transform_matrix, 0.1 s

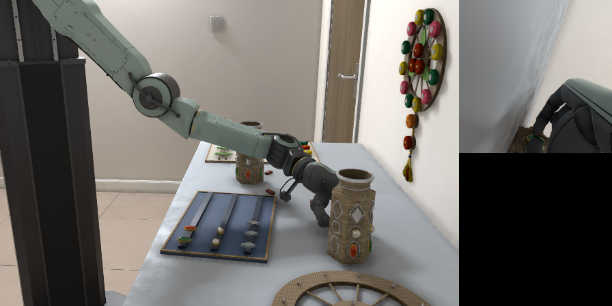R 707 433 32, 76 -55 -35, 59 81 -1, 2, tips 22 41 129, 25 69 131, 8 54 76, -14 51 68. Camera 1261 -188 431, -82 50 -29, 52 85 1
matrix: -0.291 0.587 0.755 0.707 0.203 0.809 -0.551 0.433 -0.935 -0.007 -0.355 0.032; gripper: 0.002; thumb: 0.022 0.041 0.129; index: 0.025 0.069 0.131; middle: 0.008 0.054 0.076; ring: -0.014 0.051 0.068

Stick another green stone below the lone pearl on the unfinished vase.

matrix: -0.292 0.587 0.755 0.716 0.203 0.810 -0.550 0.428 -0.935 -0.007 -0.356 0.029; gripper: 0.000; thumb: 0.023 0.047 0.126; index: 0.026 0.063 0.128
